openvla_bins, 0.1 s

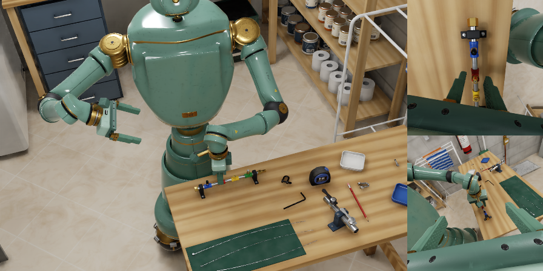R -209 -31 1593, 88 22 42, 10 78 -62, 110. L 60 150 1847, 8 71 70, -1 -70 72, 34. Base. Camera 1456, -7 -72 -69

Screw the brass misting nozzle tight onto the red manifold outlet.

128 128 128 128 128 128 255 127 122 121 126 127 127 78 128 128 128
